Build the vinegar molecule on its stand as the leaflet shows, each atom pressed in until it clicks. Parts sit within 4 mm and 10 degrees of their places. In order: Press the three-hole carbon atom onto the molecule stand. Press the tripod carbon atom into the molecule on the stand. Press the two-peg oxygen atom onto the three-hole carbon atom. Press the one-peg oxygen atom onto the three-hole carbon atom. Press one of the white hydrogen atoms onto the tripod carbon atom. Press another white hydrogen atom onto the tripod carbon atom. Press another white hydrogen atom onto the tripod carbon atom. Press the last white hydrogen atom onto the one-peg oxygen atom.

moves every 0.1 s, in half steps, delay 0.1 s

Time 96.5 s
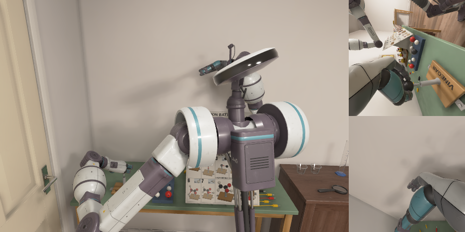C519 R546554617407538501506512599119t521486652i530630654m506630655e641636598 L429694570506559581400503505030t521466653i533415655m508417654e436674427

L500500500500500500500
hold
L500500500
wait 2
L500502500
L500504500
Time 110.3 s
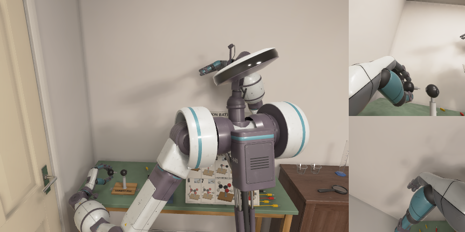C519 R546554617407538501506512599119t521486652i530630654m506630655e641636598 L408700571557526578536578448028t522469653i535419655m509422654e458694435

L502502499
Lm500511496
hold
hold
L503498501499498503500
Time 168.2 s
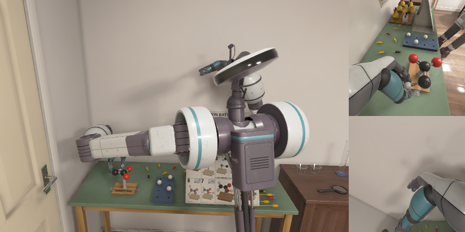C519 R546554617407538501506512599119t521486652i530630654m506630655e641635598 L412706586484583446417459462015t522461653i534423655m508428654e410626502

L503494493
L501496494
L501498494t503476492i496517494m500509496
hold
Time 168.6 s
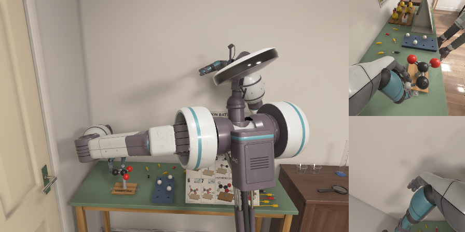C519 R546554617407538501506512599119t521486652i530630654m506630655e641636598 L412705584484583446417459462014t521461653i535424655m508428654e409625500

Lt503477493m501508497
hold
hold
L502498499
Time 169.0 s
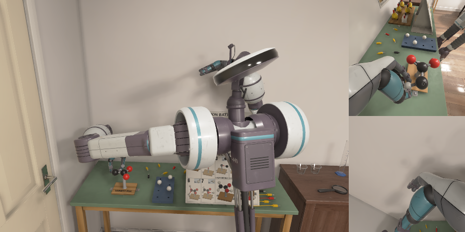C519 R546554617407538501506512599119t521486652i530630654m506630655e641635598 L413705584484583446417459462015t521461653i535424655m509428654e409625500

L504498495
L509498492
L513498491
L517498489t504473490i496518493m500510495
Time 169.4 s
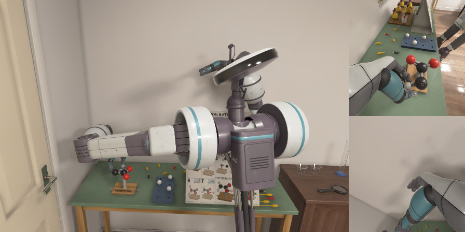C519 R546554617407538501506512599119t521486652i530630654m506630655e641635598 L413705583484583446417459462015t521461653i535424655m509428654e409625499

L517496489t506469489i496518493m499511495
Lt506465486i497516494m499515492
L511496491
L502496496
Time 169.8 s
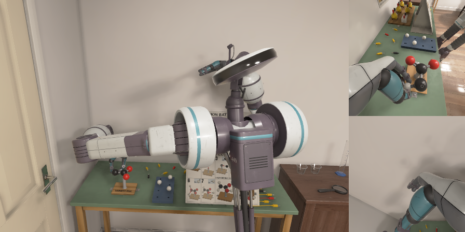C519 R545554618407538501506513599119t521486652i530630654m506630655e641635598 L414705583484583446417459461014t518461653i535426654m508428654e408625498

L496496500499502498500
L493498504
L493500504
hold
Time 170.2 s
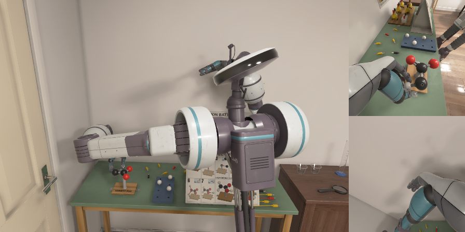C519 R546554617407538501506512599119t521486652i530630654m506630655e642635598 L413705583484583446417460462014t520460653i535424655m508428654e409625499

L497500502t503468487i495518493
hold
hold
L500500500
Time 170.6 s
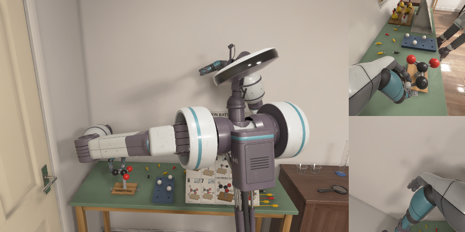C519 R546554617407538501506512599119t521486652i530630654m506630655e641635598 L413705584484583446417460462014t521460653i535423655m508428654e409625500

hold
hold
L499500503t501474490i497516494m500512494
L499502506t500475491m500511495
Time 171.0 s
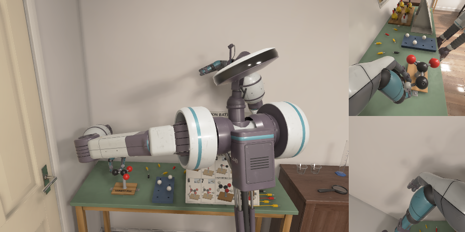C519 R546554617407538501506512599119t521486652i530630654m506630655e641635598 L413705584484583446417460462014t521460653i535423655m508428654e409625500

L497504507t501471489i496517494m500513494
L497504509t501468487i496519493m499515493
L497504509t501471489i496517494m499514494
L499504506t500477492i497514495m499511495
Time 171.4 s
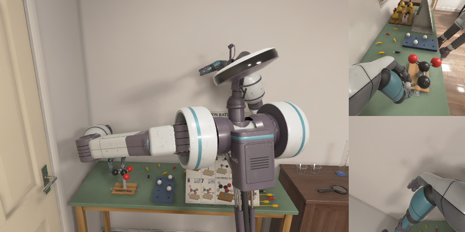C519 R546554617407538501506512599119t521486652i530630654m506630655e641635598 L412705586484583446417460462014t520460653i535424655m508427654e410626502

L499502503t501478493
hold
Li497513496
hold
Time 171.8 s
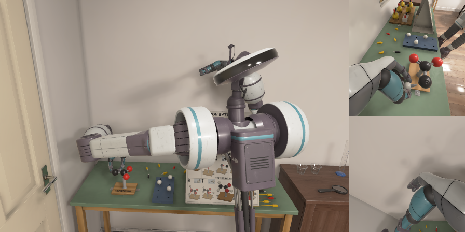C519 R546554617407538501506512599119t521486652i530630654m506630655e641635598 L412706586484583446417460462014t519461653i535424654m508427654e411626503

hold
L501500497505494504500
L501500497508488509500
L500498496508488509500t502476491i496513495
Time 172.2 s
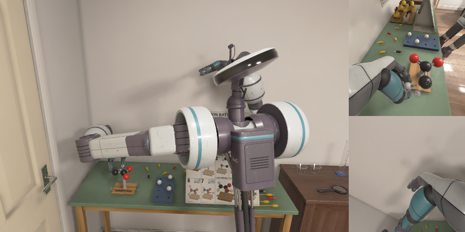C519 R546554617407538501506512599119t521486652i530630654m506630655e641636598 L412706586484584448420458458014t518461653i535425655m508427654e409625500

L501498494507490507500t502477493i496512496
L501498497505494504500
L500500500
hold
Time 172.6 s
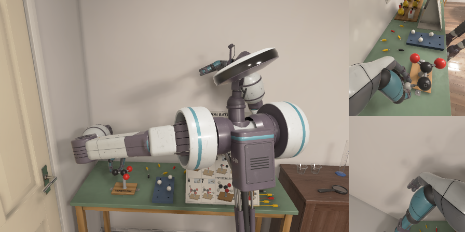C519 R546554617407538501506512599119t521486652i530630654m506630655e641636598 L412706585483585450423457452014t518461653i534424655m508427654e408624496

hold
hold
hold
L502498499
L501498497498498501500
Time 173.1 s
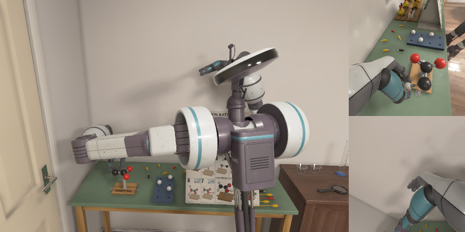C519 R546554617407538501506512599119t521486652i530630654m506630655e641635598 L412706585483585450423457452014t518461653i534424655m508427654e408624496

L501496494
L503496493
L503496493
L503496493
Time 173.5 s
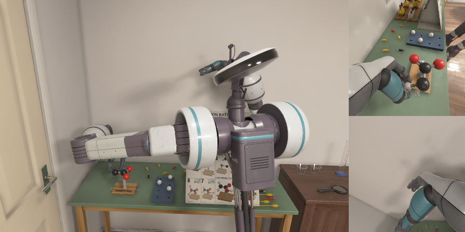C519 R546554617407538501506512599119t521486652i530630654m506630655e641635598 L412705584483585449424456452014t518461653i534424655m508427654e407624495

hold
hold
hold
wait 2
L501498497
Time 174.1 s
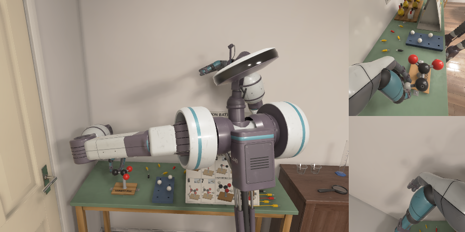C519 R546554617407538501506512599119t521486652i530630654m506630655e641635598 L413705584483585449424456452014t518461653i534424655m508427654e407623494

L504498495e496492498
L510498494
L515498490
L518500488t503474491i497514495m500513494
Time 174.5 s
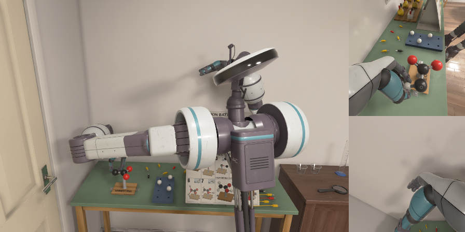C519 R546554617407538501506512599119t521486652i530630654m506630655e641636598 L414704583483585449424456452014t516461653i534425655m508427654e406622493

L518498491t506471489i497514494m500515492
L515496490t508468488i497515494m500517492
L512496492t511466487m501516492
L503496498
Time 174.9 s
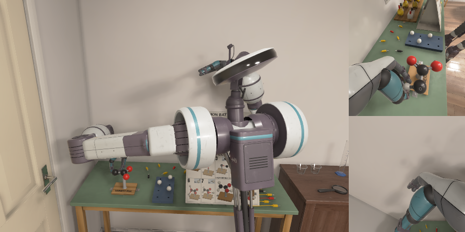C519 R545554618407538501506513599119t521486652i530630654m506630655e641635598 L414705582483585450424456452013t514461652i534427654m507427654e406622492

L496496500
L492498503
L492500505
Lt506467487i496517493
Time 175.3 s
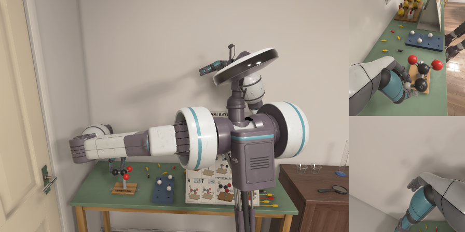C519 R546554617407538501506512599119t521486652i530630654m506630655e641635598 L413704583483585449424456452014t519460653i535425655m509427654e407622493

Lt504470488i496516494m499515493
Lt503477492i497513495m499511495
hold
hold
L499502503t502478492
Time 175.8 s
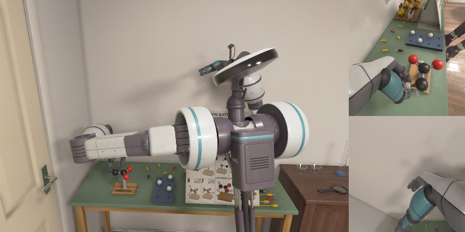C519 R546554617407538501506512599119t521486652i530630654m506630655e641635598 L413705584483585449424456452014t519460653i535424654m508427654e407623494

L499504506
L498504508
L497504509
L498504508
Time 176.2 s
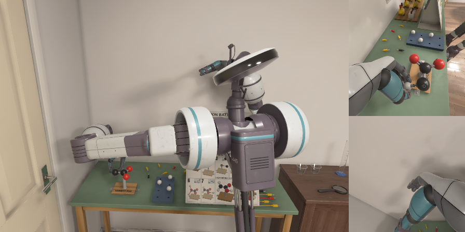C519 R546554617407538501506512599119t521486652i530630654m506630655e641635598 L412705585484585449424456452014t518460652i535424654m508427654e407623495

L499504506
hold
Lt501477493i497513496
hold
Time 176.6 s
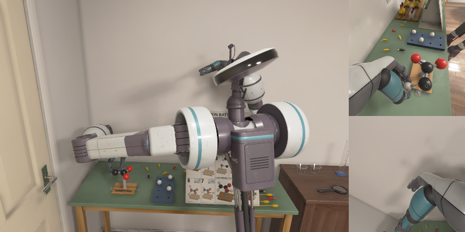C519 R546554617407538501506512599119t521486652i530630654m506630655e641635598 L412706586483585449424456452014t518460652i535424654m508427654e408624497

hold
hold
hold
L501498497501498502500
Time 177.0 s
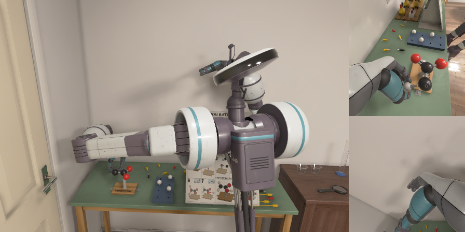C519 R546554617407538501506512599119t521486652i530630654m506630655e641635598 L412706586483585449424456452014t517461653i535425654m508427654e408624497

L501498494
L500496493501498502500
L503496493501498502500
L503496493
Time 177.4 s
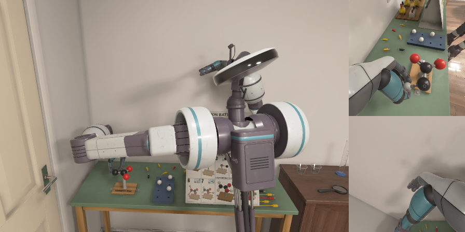C519 R546554617407538501506512599119t521486652i530630654m506630655e641636598 L412705585483585450425456451014t517461653i535425654m508427654e407623495

L503496493
L501496494t502476492m500512495
L501496494t503473491i497514495m500515494
Lt504470489i496516494m500516493
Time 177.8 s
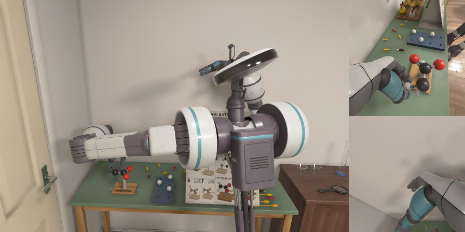C519 R546554617407538501506512599119t521486652i530630654m506630655e641636598 L412705584483585450425456450014t516460652i535425654m508425655e406623494

Lt505469488i496517494m499518492
hold
Lt505470488
L500496496500500500500
